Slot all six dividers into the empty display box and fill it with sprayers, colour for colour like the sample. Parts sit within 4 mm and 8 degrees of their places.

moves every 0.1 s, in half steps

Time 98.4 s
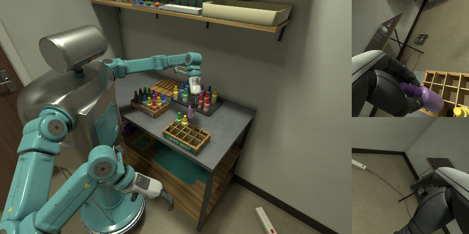C539 R480645322500600500599500486096t515488623i521606624m504606625e403634292 L522638446499600499480501598015t515469624i524439625m507438625e475613520

L502542499500500496500
L502560499500500496500e492520510
L500564500501500497500
L498558501
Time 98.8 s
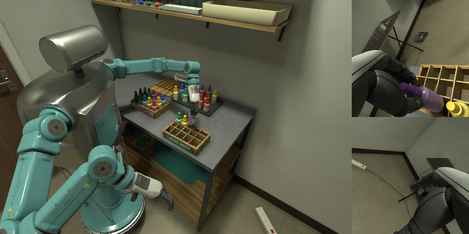C539 R480645323500600500599500486096t515488623i521606624m504606625e403634292 L522650445501600499480501598015t515469624i524439625m507438625e473618522

L500546500t503480493
L500544500
L500548500
L500554500
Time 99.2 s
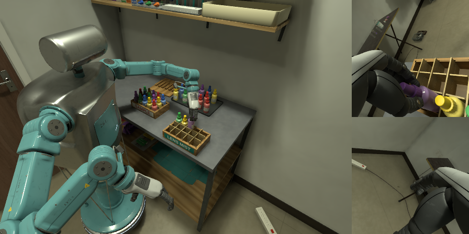C539 R480645322500600500599500486096t515488623i521606624m504606625e403634292 L522660445501600499480501598015t515469624i524439625m507438625e472622522

L500556500
L500546500
L500530500499500498500
L500514500
